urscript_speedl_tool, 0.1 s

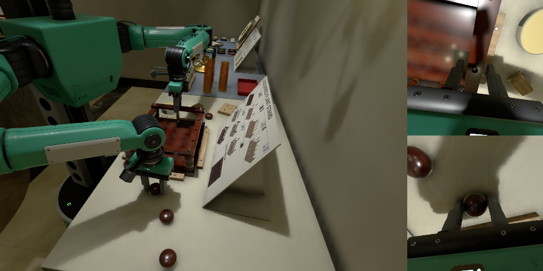R -120 500 410, 0 100 0, -98 0 22, 42. L -88 420 785, -1 100 0, 12 0 99, 39. Base. Camera 514, 3 58 81, 100 -5 0

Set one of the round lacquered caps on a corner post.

speedl(in_tool([0.003, 0.004, 0.006, 0.00, 0.00, 0.00]), a=5) # right
rq_move(190) # right
speedl(in_tool([0.000, 0.000, 0.000, 0.00, 0.00, 0.00]), a=5) # left
rq_move(164) # left
set_base([0.000, 0.000, 0.00])
